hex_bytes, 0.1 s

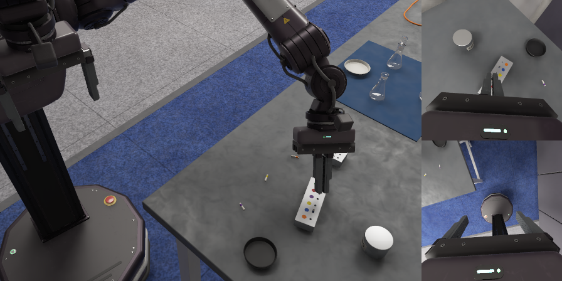R -238 421 474, 0 100 0, -81 0 -58, 110. L 224 660 499, 3 82 -57, -100 0 -5, 3. Camera 715, 0 72 69, 100 0 0

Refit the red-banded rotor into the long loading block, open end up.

8008008008008008000007DE7E5805800800800FFF
